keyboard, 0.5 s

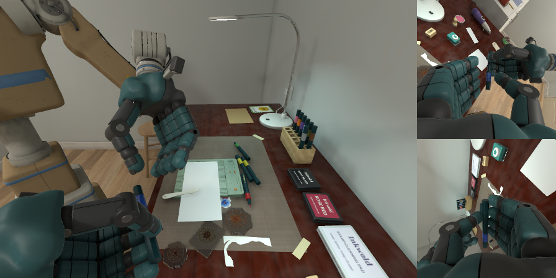R -113 278 165, 72 56 40, -52 83 -22, 10, tips 0 -21 180, 43 15 183, 14 15 183, -14 15 183, -43 15 183. L -109 214 276, 11 64 -76, -72 -47 -50, 35, tips 0 33 180, 43 -28 184, 14 -28 184, -14 -28 184, -43 -28 184. Camera 485, -1 52 85, 100 2 0

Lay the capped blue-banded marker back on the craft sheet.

R> k32 q25 l18 x10 L> a15 f54 s31 k5 e4 j2 x1
